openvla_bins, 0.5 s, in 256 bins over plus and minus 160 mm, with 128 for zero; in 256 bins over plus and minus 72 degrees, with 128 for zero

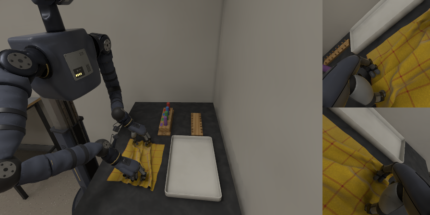R -126 326 790, 7 86 50, 99 0 -14, 58, tips 15 9 125, 23 81 125, 6 83 125, -10 42 60, -22 41 54. L -115 208 976, 7 86 50, -99 0 14, 39, tips 15 -21 124, 23 -75 125, 6 -75 125, -10 -41 60, -21 -41 54. Camera 685, -7 -86 -50

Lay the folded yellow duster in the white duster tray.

128 128 128 128 128 128 121 127 130 127 128 126 128 128 126 128 128 128 127 128 127 127 137 127 125 128 128 128 117 128 132 129 129 126 129 128 125 129 128 129 132 128 129 132
